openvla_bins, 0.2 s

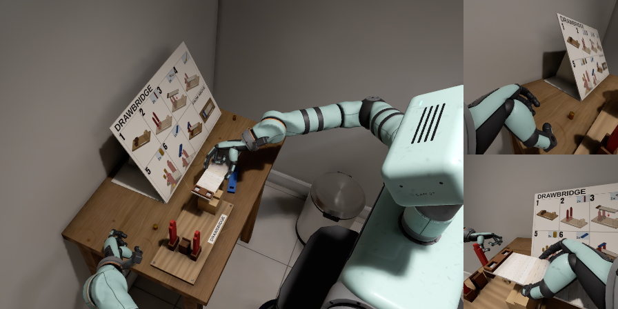R -43 47 1131, -39 92 3, -90 -39 21, 35, tips 13 6 104, 13 71 105, 5 37 53. L -260 230 1053, 44 2 90, 74 57 -37, 22, tips 13 -15 91, 13 -63 92, 5 -37 62. Base. Camera 1842, 8 -63 -78

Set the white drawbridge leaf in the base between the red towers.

128 128 127 128 128 128 64 128 128 128 128 128 128 128 128 128 128 129 128 128 128 128 72 128 128 128 128 128 128 128 128 128 119 160 122
